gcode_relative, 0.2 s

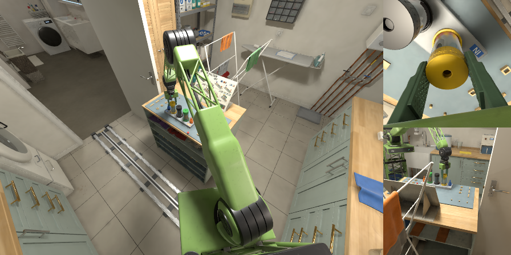R 966 225 970, 0 0 -100, -19 98 0, 50. Base. Head -8 50. Camera 16 184 1759, 64 -9 -77, -14 -99 0

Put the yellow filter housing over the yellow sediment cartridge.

G91 G1 X-1.0 Y0.0 Z-0.2 A0.0 B0.0 C-18.2 S40.4
